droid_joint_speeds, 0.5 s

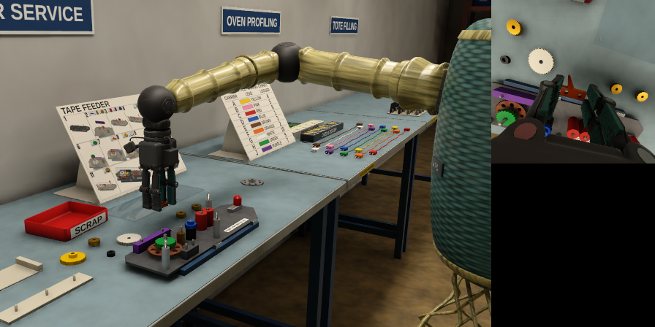R joints 98 42 75 96 95 80 -99, 788 -186 84, -1 0 -100, -47 -89 0, 43. Torso joints 621. Base. Camera 550 985 488, 3 -97 -25, -100 -3 2

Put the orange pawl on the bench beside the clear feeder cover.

[-0.15, 0.02, -0.03, -0.10, -0.10, -0.11, -0.10, 0.70, 0.001, 0.000, 0.000, 0.000]
